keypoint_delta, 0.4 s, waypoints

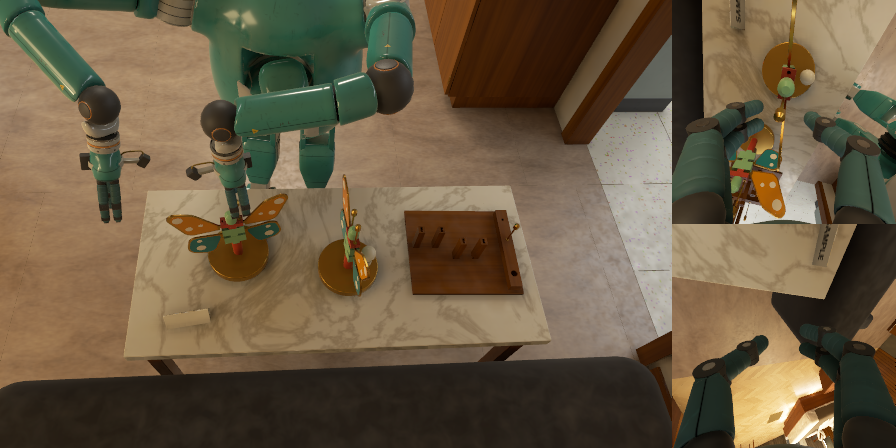R -419 969 581, -10 90 -41, 33 -36 -87, 34, tips 0 -26 145, 12 25 147, -12 25 147. L -156 946 601, 1 100 -5, -30 5 95, 44, tips 0 31 145, 12 -30 146, -12 -30 146. Base. Camera 1193, 5 86 50, 100 -6 0

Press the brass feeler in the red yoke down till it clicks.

R499499499500503507503501498t500500500i500501500m500500500 L500509496498499508501501500t500499500i500500500m500500500 B500500500
